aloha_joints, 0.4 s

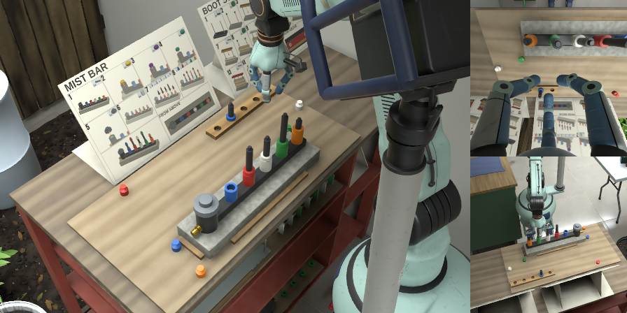R joints 15 13 101 1 61 -76, 437 -121 247, -3 -1 -100, 49 87 -2, 32, tips 0 -24 147, 21 12 146, -21 12 147. Torso joints 291. Base. Camera -176 682 1082, 46 -51 -73, -74 -67 0
[0.265, 0.223, 1.756, 0.019, 1.070, -1.326, 0.22, 0.000, -0.024, 0.147, 0.021, 0.012, 0.146, -0.021, 0.012, 0.147, 0.291, 0.000, 0.000, 0.000]

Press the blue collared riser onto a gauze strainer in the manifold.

[0.262, 0.476, 1.495, 0.023, 1.067, -1.318, 0.23, 0.000, -0.024, 0.147, 0.020, 0.012, 0.146, -0.021, 0.012, 0.147, 0.291, 0.000, 0.000, 0.000]
